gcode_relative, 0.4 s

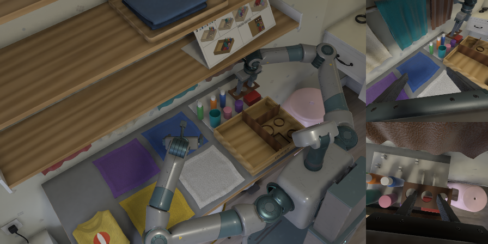R 639 -246 88, 21 -2 -98, -11 -99 0, 62. L 532 244 230, 51 -50 -70, -70 -71 0, 128. Base. Camera -301 830 1588, 52 -36 -78, -65 -75 -8

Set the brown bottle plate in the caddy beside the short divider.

T1 G91 G1 X-41.1 Y6.5 Z1.5 A0.0 B0.0 C0.0 S55.8
